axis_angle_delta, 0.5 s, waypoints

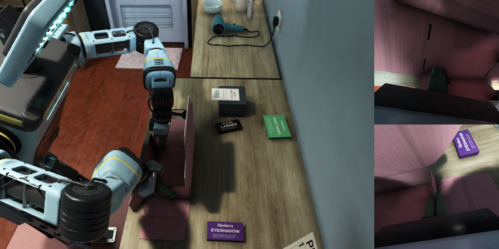R 499 -114 30, 66 2 -75, 3 -100 0, 2. L 442 81 36, -6 -18 -98, 0 -98 18, 0. Base. Camera 616 -687 914, -7 71 -70, 100 7 -3

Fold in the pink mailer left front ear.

right position: 0.1 -0.1 -1.1; rotation: -0.07 0.98 0.16 1.3; gripper: 0.0
left position: 0.5 0.6 1.2; rotation: -0.97 -0.21 -0.07 1.5; gripper: 0.0
base: 0.0 0.0 0.0
